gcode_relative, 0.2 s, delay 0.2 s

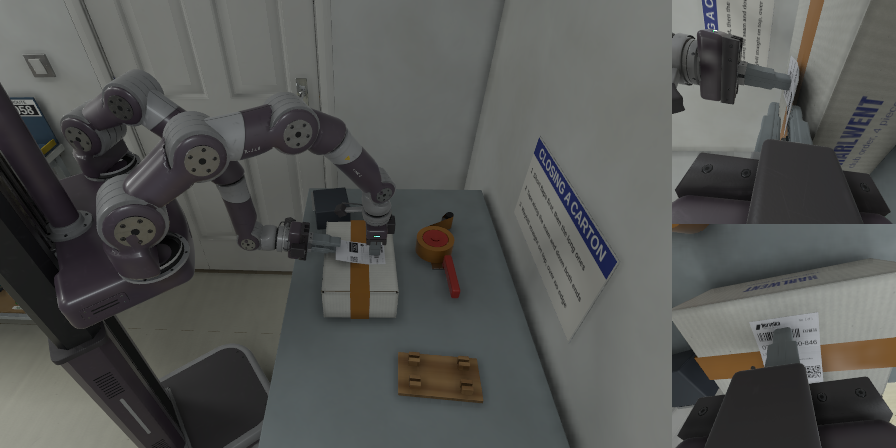R 546 -245 117, 5 7 -100, -58 -81 -8, 0. L 466 -179 129, 80 -58 -15, -12 9 -99, 13. Base. Camera 69 -824 868, 40 64 -66, 83 -55 -4

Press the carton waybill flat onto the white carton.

T2 G91 G1 X-23.1 Y17.3 Z9.8
